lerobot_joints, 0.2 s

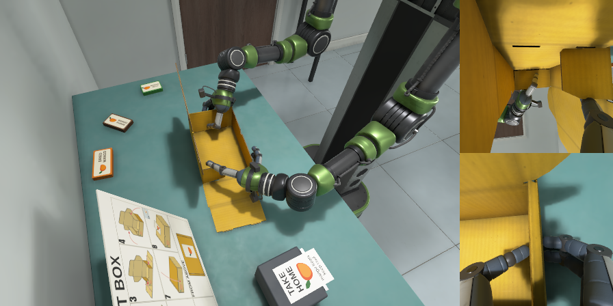R joints -6 -3 102 38 -65 87, 557 -122 23, 49 -3 -87, -14 -99 -4, 17, tips 0 -17 129, 12 17 130, -12 16 130. L joints 10 2 82 83 -55 159, 544 78 64, 7 -94 -34, 99 1 15, 126, tips 0 79 144, 12 -74 147, -12 -74 146. Torso joints 614. Base. Camera 771 521 714, -27 -56 -78, -91 41 2
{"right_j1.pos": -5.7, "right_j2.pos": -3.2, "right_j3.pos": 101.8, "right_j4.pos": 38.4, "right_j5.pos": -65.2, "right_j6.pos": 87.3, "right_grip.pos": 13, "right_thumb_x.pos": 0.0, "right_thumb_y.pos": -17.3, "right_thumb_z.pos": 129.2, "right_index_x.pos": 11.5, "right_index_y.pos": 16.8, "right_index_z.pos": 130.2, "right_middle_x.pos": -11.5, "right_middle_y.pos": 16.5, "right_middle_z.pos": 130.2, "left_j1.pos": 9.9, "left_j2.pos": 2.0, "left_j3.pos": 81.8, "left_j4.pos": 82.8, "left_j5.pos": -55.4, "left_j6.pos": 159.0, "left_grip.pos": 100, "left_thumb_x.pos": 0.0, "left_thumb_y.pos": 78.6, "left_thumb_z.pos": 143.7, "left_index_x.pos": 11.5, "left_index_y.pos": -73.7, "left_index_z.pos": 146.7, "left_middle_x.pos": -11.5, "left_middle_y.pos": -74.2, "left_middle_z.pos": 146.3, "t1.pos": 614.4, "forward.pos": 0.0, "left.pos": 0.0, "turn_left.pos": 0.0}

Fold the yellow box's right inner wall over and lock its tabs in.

{"right_j1.pos": -5.7, "right_j2.pos": -3.0, "right_j3.pos": 101.7, "right_j4.pos": 38.3, "right_j5.pos": -65.3, "right_j6.pos": 87.4, "right_grip.pos": 12, "right_thumb_x.pos": 0.0, "right_thumb_y.pos": -17.3, "right_thumb_z.pos": 128.2, "right_index_x.pos": 11.5, "right_index_y.pos": 16.1, "right_index_z.pos": 130.1, "right_middle_x.pos": -11.5, "right_middle_y.pos": 14.8, "right_middle_z.pos": 129.4, "left_j1.pos": 9.7, "left_j2.pos": 2.6, "left_j3.pos": 79.5, "left_j4.pos": 80.6, "left_j5.pos": -55.8, "left_j6.pos": 162.4, "left_grip.pos": 95, "left_thumb_x.pos": 0.0, "left_thumb_y.pos": 67.6, "left_thumb_z.pos": 148.7, "left_index_x.pos": 11.5, "left_index_y.pos": -74.1, "left_index_z.pos": 146.8, "left_middle_x.pos": -11.5, "left_middle_y.pos": -74.3, "left_middle_z.pos": 146.4, "t1.pos": 613.4, "forward.pos": 0.0, "left.pos": 0.0, "turn_left.pos": 0.0}
